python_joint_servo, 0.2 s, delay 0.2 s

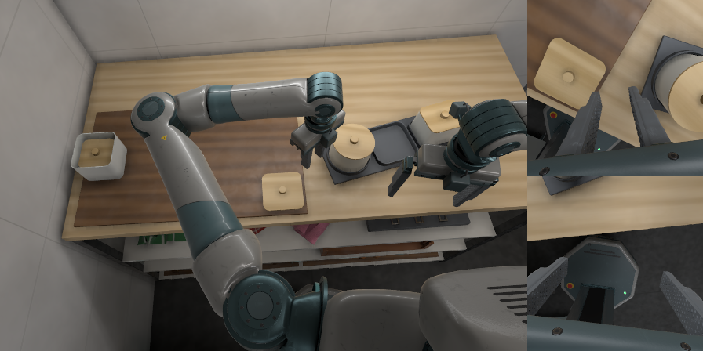R joints 99 24 -76 133 -72 97 -69, 382 -59 225, 0 0 -100, 0 -100 0, 128. L joints 85 44 -78 126 92 -99 134, 485 190 131, 1 -1 -100, 79 -62 1, 38. Torso joints 694. Base. Camera 44 210 922, 42 11 -90, 18 -98 -4
right.servo_j([1.730, 0.410, -1.319, 2.314, -1.249, 1.700, -1.198])
right.gripper.move(0.128)
left.servo_j([1.485, 0.771, -1.362, 2.204, 1.598, -1.721, 2.335])
left.gripper.move(0.038)
torso.move(0.694)
base.move(0.000, 0.000, 0.000)

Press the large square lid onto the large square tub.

right.servo_j([1.727, 0.410, -1.322, 2.314, -1.253, 1.700, -1.199])
left.servo_j([1.338, 0.986, -1.410, 2.375, 1.451, -1.633, 2.267])
torso.move(0.695)
